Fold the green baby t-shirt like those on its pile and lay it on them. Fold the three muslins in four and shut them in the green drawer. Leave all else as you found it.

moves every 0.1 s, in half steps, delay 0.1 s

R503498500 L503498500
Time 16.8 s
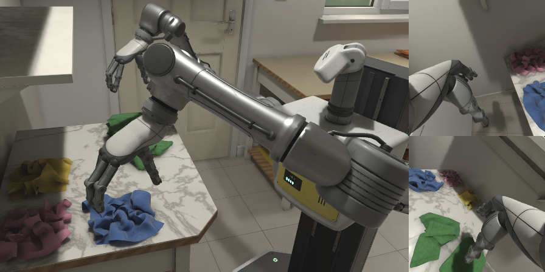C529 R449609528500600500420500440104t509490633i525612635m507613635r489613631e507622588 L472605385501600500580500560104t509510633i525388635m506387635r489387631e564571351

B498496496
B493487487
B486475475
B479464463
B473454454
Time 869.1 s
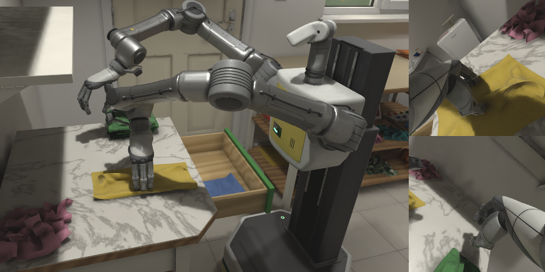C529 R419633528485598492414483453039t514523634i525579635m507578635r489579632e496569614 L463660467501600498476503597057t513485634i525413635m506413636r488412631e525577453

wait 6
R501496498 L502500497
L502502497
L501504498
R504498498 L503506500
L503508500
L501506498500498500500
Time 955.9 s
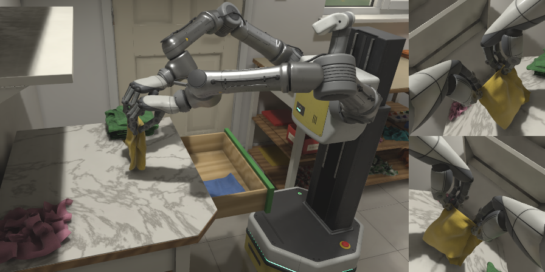C529 R455626505461588473428453449000t518546632i525561635m507563635r489556631e529568607 L462626483453588498588547503000t518454632i525439635m506438635r488443632e589571460

R524506511t501513495e508488499 L524508511t501488495
R524504511t501513495e507488500 L526506512t501488495
R526506512t501513495 L527506511t501488495
R527504511t501513495 L529504512t501488495
R529506512t501513495 L529506512t501488495e510494497
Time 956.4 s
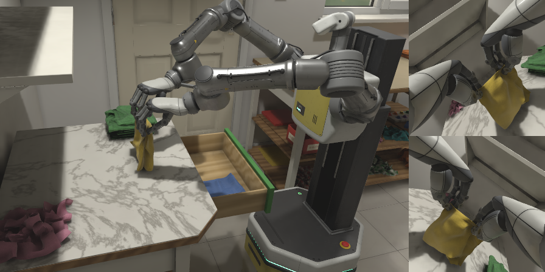C529 R462628507461588473428453449000t518546632i525561635m507563635r489556631e532562608 L469628485453588498588547503000t518454632i525439635m506438635r488443632e593568458

R529506512t501513495 L527506513t501488495
R529508512t501513495 L529508512t501488495
R530512510t501513495 L530510513t501488495
R531514512t501513495 L531514512t501488495
R531516512499500502500t501513495 L530516513500502500500t501488495
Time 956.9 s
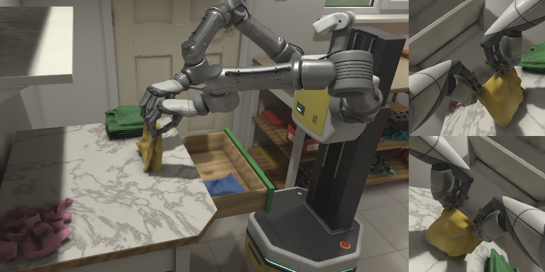C529 R468630509461588473428453449000t518546632i525561635m507563635r489556631e533560609 L476630487453588498588547503000t518454632i525439635m506438635r488443632e596568456

R530518513t501513495 L530518513499502502500t501488495
R530520513t501513495 L530520513t501488495
R530520513t501513495 L531520512t501488495
R530522513499500502500t501513495 L529522512502500501500t501488495
R529522512t501513495 L527520511500500503500t501488495
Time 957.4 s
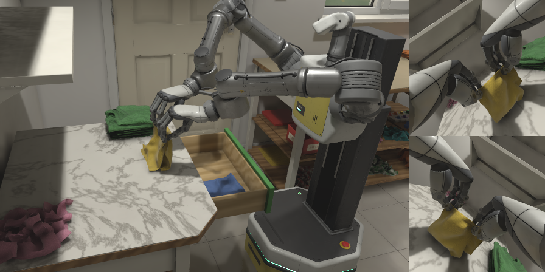C529 R476636512460587472429451449000t518546632i525561635m507563635r489556631e533559612 L484636490452588499588548502000t518454632i525439635m506438635r488443632e601572450

R527524511t501513495 L527522511t501488495
R527524511499500502500t501513495 L527524511499500502500t501488495
R527524511t501513495 L527526511t501488495
R524524511499500502500t501513495 L524526511500500503500t501488495
R524524511499500502500t501513495e495512494 L524524511t501488495
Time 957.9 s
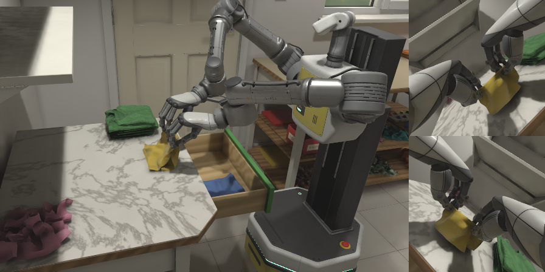C529 R482642514459587471429450450000t518546632i525561635m507563635r489556631e531561612 L490642492451587498587550502000t518454632i525439635m506438635r488443632e602576447

R524526511499500502500t501513495e493512492 L524524511t501488495
R526524509t501513495e493514492 L526522509499500502500t501488495
R523522510499500502500t501513495e492514494 L524522511t501488495
R521520509499502502500t501513495 L523522510500498503500t501488495
R521520509499502502500t501513495 L521520509t501488495
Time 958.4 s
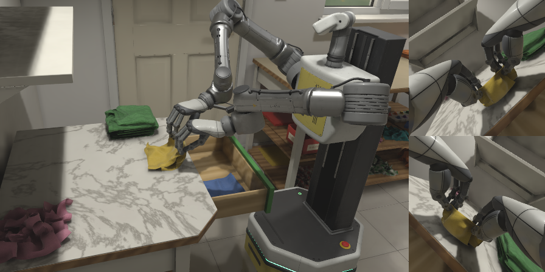C529 R488649516458586470430448450000t518546632i525561635m507563635r489556631e530564612 L496648494449586498586551502000t518454632i525439635m506438635r488443632e604581444

R524520508499502502500t501513495 L521520509499498502500t501488495e495512496
R524518508499502502500t501513495 L521518509499498502500t501488495e497508498
R521516509499502502500t501513495 L520518510t501488495
R518518509499502502500t501513495 L521518509499498502500t501488495
R518516509499502502500t501513495 L520514510500498503500t501488495
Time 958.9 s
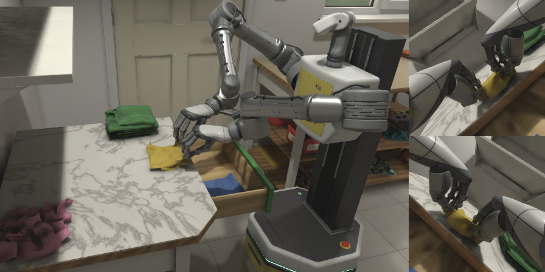C529 R493654517456585470430447452000t518546632i525561635m507563635r489556631e529566610 L501654496448585497585553504000t518454632i525439635m506438635r488443632e604584443

R518516509499502502500t501513495 L518514509500498503500t501488495
R520514507499502502500t501513495 L518514509t501488495
R520512507t501513495 L520512507499498502500t501488495
R520510507499502502500t501513495 L520510507t501488495
R518508506t501513495 L517508508t501488495
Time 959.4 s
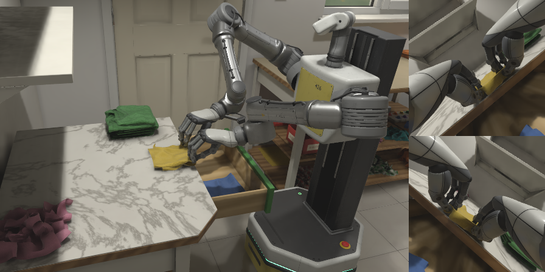C529 R498658519455584470430446454000t518546632i525561635m507563635r489556631e528569608 L505658497446584496584554505000t518454632i525439635m506438635r488443632e604588441

R515508507t501513495 L515508507500498500500t501488495
R515508507500502500500t501513495 L515508507t501488495
R515508507t501513495 L514506508500498500500t501488495
R515504507t501513495 L512504507t501488495
R511502506t501513495 L511502506t501488495
